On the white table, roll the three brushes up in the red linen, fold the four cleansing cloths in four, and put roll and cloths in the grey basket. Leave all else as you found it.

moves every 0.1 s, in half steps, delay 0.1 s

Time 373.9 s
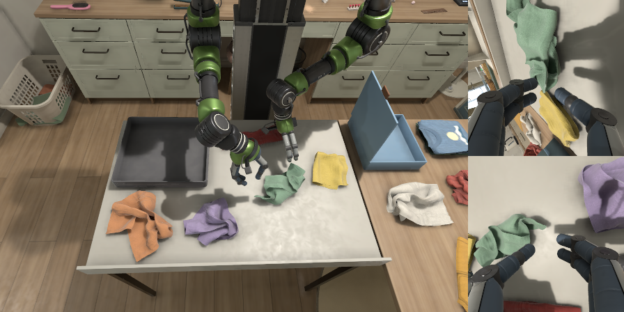C556 R523685349521596480404517480030t500476645i512523647m488523647e484622442 L561696378525566429506572569024t500521645i512480647m488480647e616620447

hold
L500500500
hold
hold
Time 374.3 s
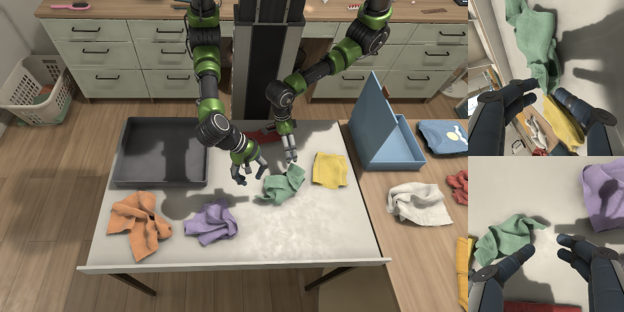C556 R523685349521596480404517480030t500476645i512523647m488523647e484622442 L561697377524564427511573568024t500521645i512480647m488480647e616620447

hold
hold
L502500501
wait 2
L502504497498500499500
L503506492
L504512488
L505514484
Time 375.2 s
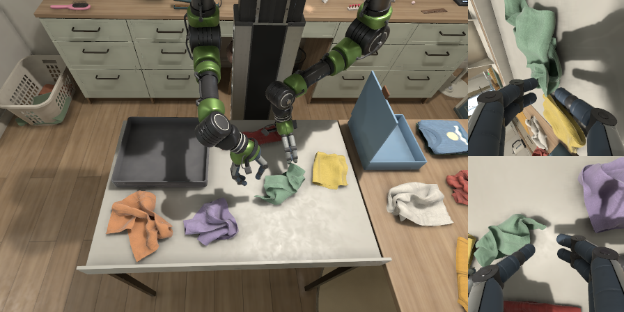C556 R523685349521596480404517480030t500476645i512523647m488523647e484622442 L561698376524564427511573567024t500521645i512480647m488480647e616620447

L505516484
L505516484
L504514488
L503510490
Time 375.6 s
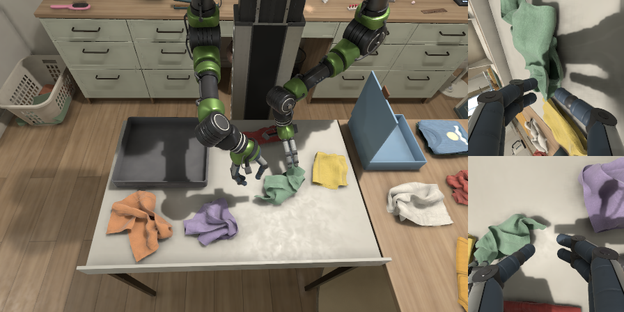C556 R523685349521596480404517480030t500476645i512523647m488523647e484622442 L562701373524564427511573567024t500521645i512480647m488480647e613620447

hold
hold
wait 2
L500500500501500498500t500495500i500506500m500505500
L502502497
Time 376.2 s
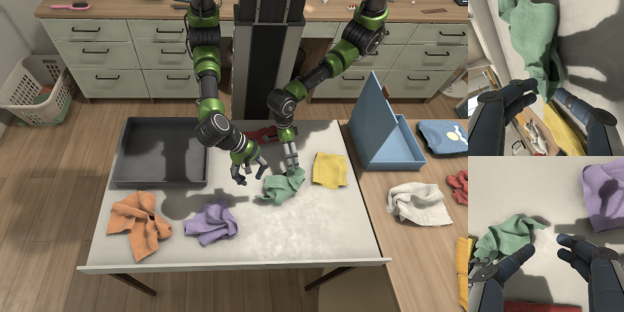C556 R523685349521596480404517480030t500476645i512523647m488523647e484622442 L563701372524564427511573567024t500521646i512480647m488480647e613620447

L502504494t500495500i500506500m500505500
L502506494t500495500i500506500m500505500
Lt500495500i500506500m500505500
Lt500495500i500506500m500505500
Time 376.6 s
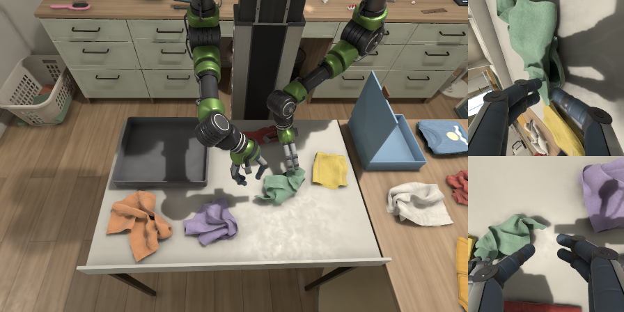C556 R523685349521596480404517480030t500476645i512523647m488523647e484622442 L563702371524564427512573568012t500515646i512487647m488485647e612620447

Lt500495500i500506500m500505500
L502500501t500495500i500506500m500505500
Lt500495500i500506499m500505500
Lt500495500i500507499m500506500
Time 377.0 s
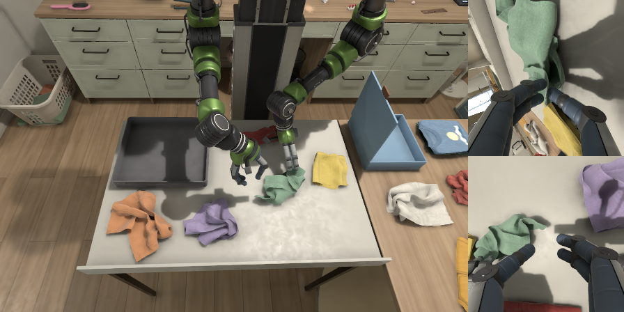C556 R523685349521596480404517480030t500476645i512523647m488523647e484622442 L563702371525564427512573568000t500509646i512493647m488491647e611621447

Lt500494500m500506500
Lt500494499i500505499m500506499
Lt500494497i500506497m500505498
Lt500488494i500512495m500510496
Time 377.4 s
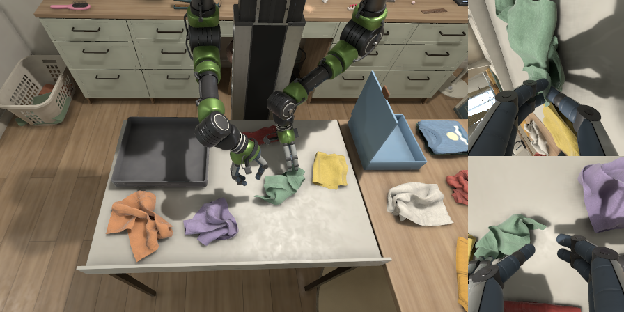C556 R523685349521596480404517480030t500476645i512523647m488523647e484622442 L563702371525564427512573568000t500507647i512495648m488495648e611621447

Lt500482490i500516492m500514493
hold
hold
L501488498499502502500
L502476497499502504500
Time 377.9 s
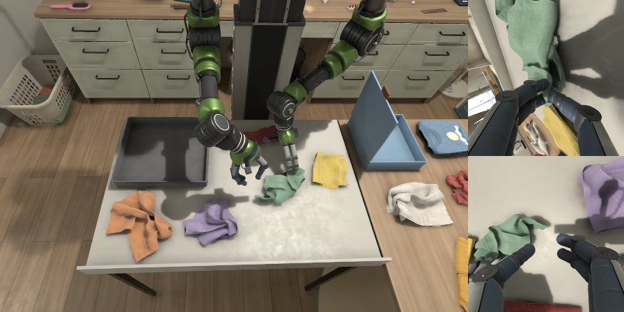C556 R523685349521596480404517480030t500476645i512523647m488523647e484622442 L563702371525564427512573568000t500506646i512496648m488496647e611621447

L505460491497502508500
L504448488497502510500
L505440484496504512500
L508438483496506512500
